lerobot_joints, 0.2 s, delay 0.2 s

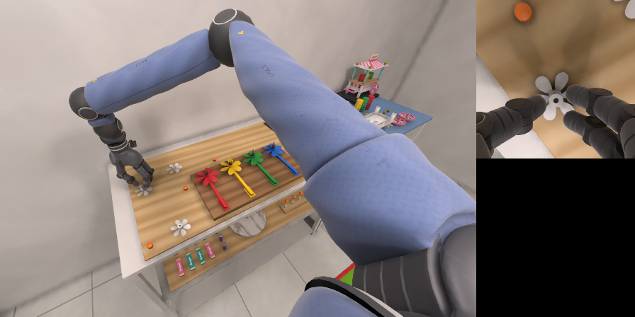R joints 104 9 -115 88 -71 15 -70, 791 61 57, -3 -5 -100, -52 -85 6, 19, tips 0 -22 177, 15 20 178, -15 20 178. Torso joints 632. Base. Head -28 41. Camera 132 -42 659, 66 -35 -66, -47 -89 0
{"j1.pos": 104.2, "j2.pos": 8.6, "j3.pos": -115.2, "j4.pos": 87.7, "j5.pos": -70.8, "j6.pos": 15.5, "j7.pos": -70.3, "grip.pos": 12, "thumb_x.pos": 0.0, "thumb_y.pos": -21.6, "thumb_z.pos": 177.0, "index_x.pos": 15.2, "index_y.pos": 19.9, "index_z.pos": 178.0, "middle_x.pos": -15.2, "middle_y.pos": 19.7, "middle_z.pos": 178.1, "t1.pos": 631.9, "forward.pos": 0.0, "left.pos": 0.0, "turn_left.pos": 0.0, "pan.pos": -27.7, "tilt.pos": 41.1}

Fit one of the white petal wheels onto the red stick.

{"j1.pos": 103.7, "j2.pos": 8.5, "j3.pos": -115.3, "j4.pos": 87.6, "j5.pos": -70.6, "j6.pos": 15.1, "j7.pos": -70.3, "grip.pos": 12, "thumb_x.pos": 0.0, "thumb_y.pos": -21.5, "thumb_z.pos": 177.0, "index_x.pos": 15.2, "index_y.pos": 20.3, "index_z.pos": 178.1, "middle_x.pos": -15.2, "middle_y.pos": 19.6, "middle_z.pos": 178.1, "t1.pos": 631.8, "forward.pos": 0.0, "left.pos": 0.0, "turn_left.pos": 0.0, "pan.pos": -27.7, "tilt.pos": 41.2}
